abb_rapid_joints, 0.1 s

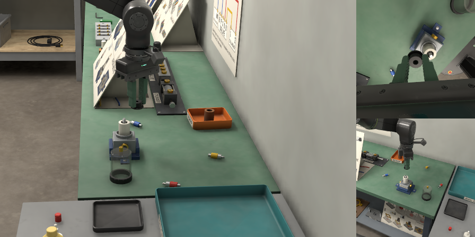R joints 4 35 81 0 63 -128, 564 -98 149, 1 1 -100, -83 -56 -1, 24. Torso joints 466. Base. Camera 395 -1542 752, 17 90 -41, 98 -17 4
MoveAbsJ [3.8,35.0,81.2,0.4,63.4,-127.9], vmax, fine, tool0;
g_MoveTo 23.6;
Set_torso [465.9];
Set_base [0.0,0.0,0.0];

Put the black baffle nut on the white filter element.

MoveAbsJ [4.8,32.9,86.6,0.2,60.7,-138.9], vmax, fine, tool0;
g_MoveTo 0.0;
